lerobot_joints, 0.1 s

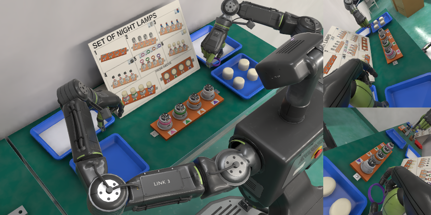R joints 86 50 -78 86 121 -85 -67, 467 -205 85, -1 0 -100, -23 97 0, 25, tips 17 19 106, 17 75 107, 6 45 65, -10 41 58, -22 41 53. L joints 112 70 -96 92 129 -83 -55, 431 312 170, -2 0 -100, -17 98 0, 40, tips 15 -9 124, 15 -84 125, 7 -43 74, -10 -40 66, -22 -39 59. Torso joints 288. Base. Camera -256 712 1106, 50 -44 -75, -66 -75 0
{"right_j1.pos": 86.5, "right_j2.pos": 50.5, "right_j3.pos": -78.0, "right_j4.pos": 85.8, "right_j5.pos": 121.3, "right_j6.pos": -85.0, "right_j7.pos": -67.0, "right_grip.pos": 26, "right_thumb_x.pos": 16.6, "right_thumb_y.pos": 19.1, "right_thumb_z.pos": 106.4, "right_index_x.pos": 16.7, "right_index_y.pos": 74.5, "right_index_z.pos": 106.9, "right_middle_x.pos": 6.3, "right_middle_y.pos": 44.5, "right_middle_z.pos": 65.2, "right_ring_x.pos": -9.8, "right_ring_y.pos": 41.3, "right_ring_z.pos": 57.7, "right_little_x.pos": -21.6, "right_little_y.pos": 40.9, "right_little_z.pos": 52.6, "left_j1.pos": 112.2, "left_j2.pos": 69.7, "left_j3.pos": -96.4, "left_j4.pos": 92.0, "left_j5.pos": 129.3, "left_j6.pos": -83.5, "left_j7.pos": -54.7, "left_grip.pos": 41, "left_thumb_x.pos": 15.0, "left_thumb_y.pos": -9.0, "left_thumb_z.pos": 124.4, "left_index_x.pos": 15.2, "left_index_y.pos": -83.9, "left_index_z.pos": 125.1, "left_middle_x.pos": 6.6, "left_middle_y.pos": -43.4, "left_middle_z.pos": 74.5, "left_ring_x.pos": -9.9, "left_ring_y.pos": -39.9, "left_ring_z.pos": 65.8, "left_little_x.pos": -21.6, "left_little_y.pos": -38.8, "left_little_z.pos": 59.5, "t1.pos": 287.6, "forward.pos": 0.0, "left.pos": 0.0, "turn_left.pos": 0.0}

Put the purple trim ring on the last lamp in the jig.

{"right_j1.pos": 86.0, "right_j2.pos": 46.8, "right_j3.pos": -76.9, "right_j4.pos": 90.6, "right_j5.pos": 122.2, "right_j6.pos": -87.0, "right_j7.pos": -68.6, "right_grip.pos": 11, "right_thumb_x.pos": 16.9, "right_thumb_y.pos": 22.7, "right_thumb_z.pos": 106.4, "right_index_x.pos": 17.2, "right_index_y.pos": 70.7, "right_index_z.pos": 105.9, "right_middle_x.pos": 6.3, "right_middle_y.pos": 44.6, "right_middle_z.pos": 65.1, "right_ring_x.pos": -9.8, "right_ring_y.pos": 41.4, "right_ring_z.pos": 57.4, "right_little_x.pos": -21.0, "right_little_y.pos": 40.9, "right_little_z.pos": 52.8, "left_j1.pos": 112.2, "left_j2.pos": 69.7, "left_j3.pos": -96.4, "left_j4.pos": 91.9, "left_j5.pos": 129.3, "left_j6.pos": -83.5, "left_j7.pos": -54.7, "left_grip.pos": 41, "left_thumb_x.pos": 14.9, "left_thumb_y.pos": -8.5, "left_thumb_z.pos": 124.4, "left_index_x.pos": 15.3, "left_index_y.pos": -84.1, "left_index_z.pos": 125.0, "left_middle_x.pos": 6.6, "left_middle_y.pos": -43.4, "left_middle_z.pos": 74.6, "left_ring_x.pos": -9.9, "left_ring_y.pos": -39.9, "left_ring_z.pos": 65.8, "left_little_x.pos": -21.4, "left_little_y.pos": -38.9, "left_little_z.pos": 59.3, "t1.pos": 287.7, "forward.pos": 0.0, "left.pos": 0.0, "turn_left.pos": 0.0}
